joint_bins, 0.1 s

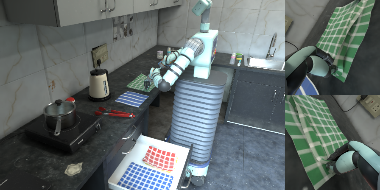R joints 35 52 -65 107 39 -55 64, 425 -167 841, 0 0 -100, 90 43 0, 0, tips 13 36 103, 17 47 105, 3 45 104. L joints 23 40 -51 111 38 -70 57, 393 117 843, 0 0 -100, -89 46 0, 0, tips 13 -42 101, 19 -44 105, 4 -40 102. Torso joints 343. Base. Camera -236 1621 1597, 37 -82 -45, -91 -42 2

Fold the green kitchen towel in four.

129 128 128 129 129 127 128 0 128 128 128 128 128 128 128 128 128 129 128 128 126 129 128 127 0 128 128 128 128 128 128 128 128 128 128 128 128 128
